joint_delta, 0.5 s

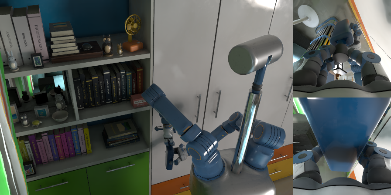R joints 17 106 23 75 64 34 -83, 411 192 20, 6 96 -26, 100 -5 1, 67, tips 0 -47 116, 15 43 117, -15 43 117. L joints 28 46 21 114 -52 37 -171, 412 202 166, -9 -13 -99, 90 -43 -2, 20, tips 0 22 114, 10 -23 117, -23 -18 116. Torso joints 423. Camera -835 635 1315, 83 -19 -53, -22 -98 0

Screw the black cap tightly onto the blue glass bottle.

R489494491496492512520486t500526493i500480496m502480495 L513503517501488511497505t500502500i499497500m500498500 T499
